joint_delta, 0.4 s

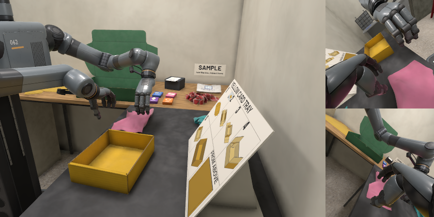R joints 48 69 -61 132 95 -33 -27, 421 -8 113, 2 31 -95, 6 95 31, 57, tips 17 10 124, 27 83 125, 6 84 124, -16 84 121. L joints 46 41 -39 96 86 -76 -41, 571 65 99, 0 0 -100, -1 100 0, 37, tips 17 -20 124, 26 -73 125, 6 -73 125, -15 -74 121. Torso joints 632. Base. Camera 803 -809 444, -15 92 -35, 99 16 1

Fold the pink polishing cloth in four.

R586392447439427444588499t500500500i500500500m500500500r500500500 L475546532509523491477500t500500500i500500500m500500500r500500500 T501 B500500500
